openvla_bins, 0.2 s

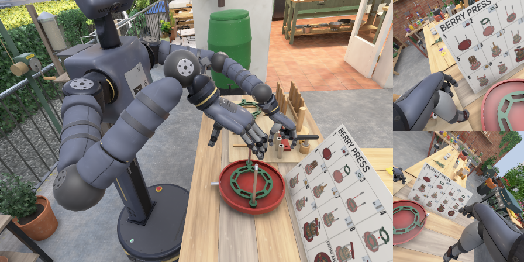R 94 34 542, 10 80 59, 96 9 -28, 96, tips 15 -12 123, 21 106 124, 4 106 125, -13 107 122, -28 104 102. L 338 53 895, -4 91 41, -98 -12 17, 41, tips 15 -10 124, 15 -89 125, 6 -44 74, -10 -41 66, -22 -39 60. Base. Camera 745, -10 -80 -59

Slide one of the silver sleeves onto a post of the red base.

128 128 128 128 128 128 255 128 128 128 128 128 128 128 128 128 128 128 128 128 128 128 140 112 155 113 155 150 70 128 126 128 128 134 128 128 128 128 128 128 128 128 128 128 128 128 128
